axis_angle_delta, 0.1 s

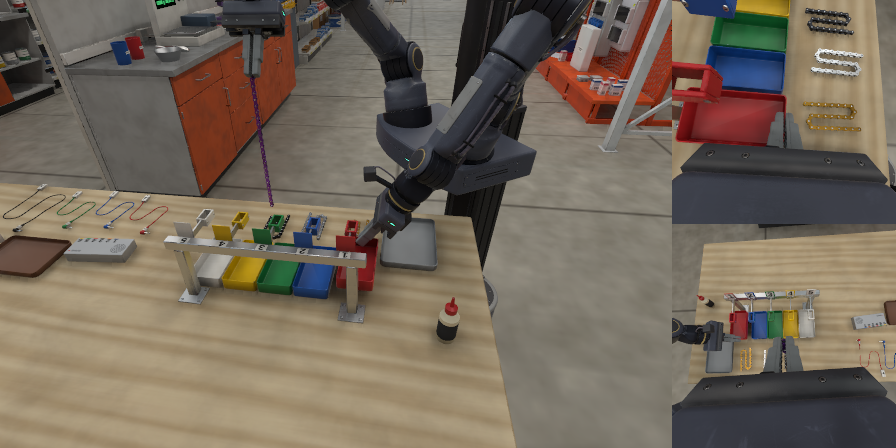R 617 143 393, 29 49 -82, 86 -51 0, 5. L 463 322 56, 47 -31 -82, -55 -84 0, 2. Camera 774 916 580, -31 -75 -59, -92 40 -2

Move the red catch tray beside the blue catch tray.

right position: 0.0 0.0 0.0; gripper: 0.0
left position: 1.2 -0.3 -1.6; rotation: 0.48 -0.79 0.38 0.3; gripper: 0.0
